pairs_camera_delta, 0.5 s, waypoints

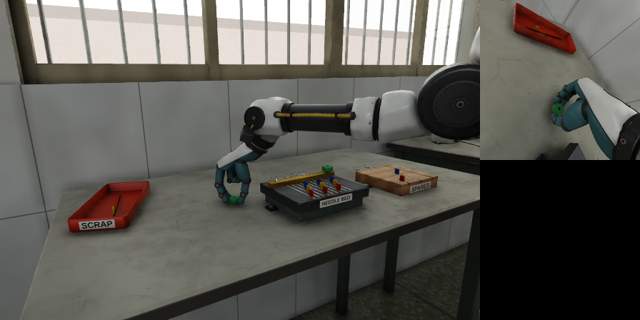R -15 90 705, 3 97 23, -87 -8 48, 22, tips 15 28 124, 24 64 125, 6 65 126, -10 41 65, -22 39 59. Base. Camera 267, -4 -97 -23

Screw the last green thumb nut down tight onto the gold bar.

position x=+0 y=-1 z=+0 grip=-18 thumb thumb_x=+0 thumb_y=+12 thumb_z=-3 index index_x=-1 index_y=-7 index_z=-2 middle middle_x=+0 middle_y=-7 middle_z=-3 ring ring_x=+0 ring_y=+0 ring_z=-5 little little_x=+1 little_y=+0 little_z=-5 | base forward=+0 left=+0 turn_left=-0.1
